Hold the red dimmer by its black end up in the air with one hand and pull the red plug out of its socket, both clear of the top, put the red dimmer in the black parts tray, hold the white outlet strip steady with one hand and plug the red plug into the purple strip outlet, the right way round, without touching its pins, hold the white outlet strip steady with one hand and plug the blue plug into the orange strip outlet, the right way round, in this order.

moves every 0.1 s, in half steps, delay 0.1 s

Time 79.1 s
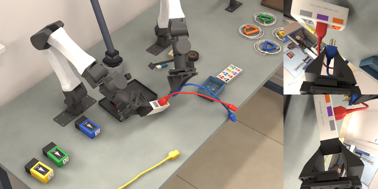C543 R502823571574565483566425503048 L531819591509573432550556566027

hold
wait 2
L509484484488494496500
L500482488486492495500
L494490492
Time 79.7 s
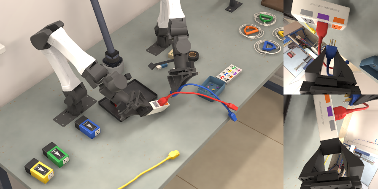C543 R502823571574565483566425503048 L531819591509572431550556566027

L488502498490490498500
L486518499496492498500
L486524495498494498500
L490520490
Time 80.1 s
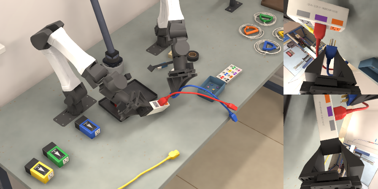C543 R502823571574565483566425503048 L529821591511572432549556567027

L496518488
L498520490
L498520490
hold
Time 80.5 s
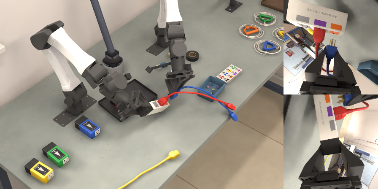C543 R502823571574565483566425503048 L528823591511572431548556567027

L500514490
hold
hold
hold
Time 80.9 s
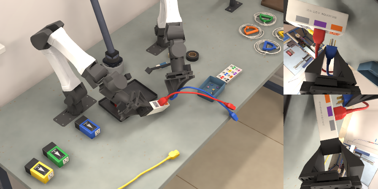C543 R502823571574565483566425503048 L528823591512571431548557567027

L498518496
L494522496
L490526498
L488526498
L490524496
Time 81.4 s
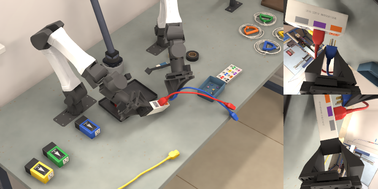C543 R502823571574565483566425503048 L527824591512571431548557567027

L492522494
L494520492
L494520494500496500500
L488528502504500502500
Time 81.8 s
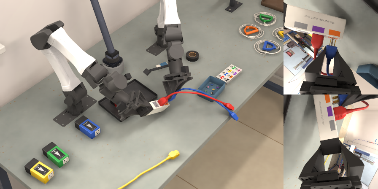C543 R502823571574565483566425503048 L525826591511571431548557567027

L477538513510504504500
L463556531520508509500
L450572544526512511500
L450574548528514511500
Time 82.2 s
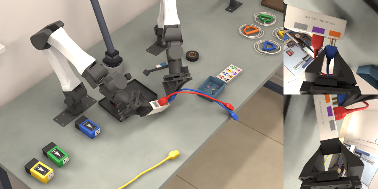C543 R502823571574565483566425503048 L525826591511571431548557566027

L454572546
hold
hold
R501506516508496502500 L412608591549524524500
R503504532516492501500 L367648639571536537500
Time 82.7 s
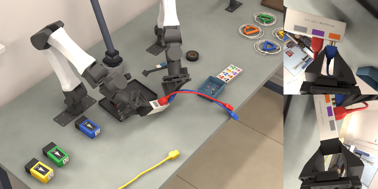C543 R502823572575565484566425503048 L523828591510572431548557567027

R502506544522490499500 L333680692594546548500
R504506552528488499500 L305702741614554556500
R504506556528488499500 L295712774628558559500
R506506562530486499500 L284720802638560563500
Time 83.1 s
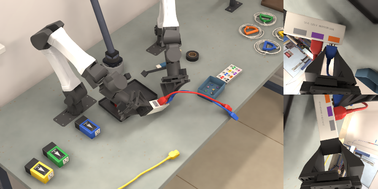C543 R502824572575565485566425503048 L521830592507574433548557567027

R506506562 L286724810640560563500
L292716808638560561500
R506506558526484499500 L305710795630556555500
R506508550522486499500 L322702769618554549500
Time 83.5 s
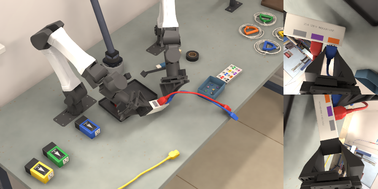C543 R502824573574565485566425501048 L519833593505576435548555568027

R507508538516488499500 L358668703593544536500
R505510524508492500500 L401624632563534522500
R498516512502494504500 L443572572536520511500
R488524504496496510500 L483522521510508500500
R474542503493496518500 L512484490494498494500
R462560503493496526500 L535454471482490489500
R462564505495498526500 L537446467480490489500
R468562505497498524500 L533448469
R484538501496498512500 L517468479486496493500
R500514496494498502500 L496486488494502496500
R502510496494500500500 L492492490
R502508496 L494492492496502498500
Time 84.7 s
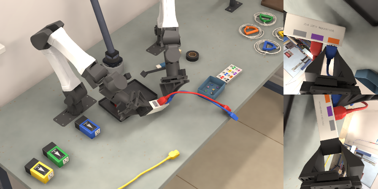C543 R502824572574566484567425501048 L522829592510572432547557567027

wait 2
R502512510502496500500 L446556556526516511500
R501512522512494500500 L397614618555530526500
R501514536518492501500 L365652673581540537500
R500514546524492501500 L339682722602548546500
R498516554528490501500 L320700767622554555500
R498516562534488503500 L300712807638558561500
R497516568536488503500 L291718828648560564500
